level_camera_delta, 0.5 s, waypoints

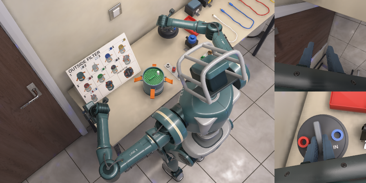R 133 1526 1219, 21 84 49, 92 -1 -38, 12. L -344 1438 563, -53 83 18, 50 48 -72, 30. Base. Camera 1655, -4 90 44, 100 5 0

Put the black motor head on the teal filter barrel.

R493409439501468500488 L500500500 B500500500
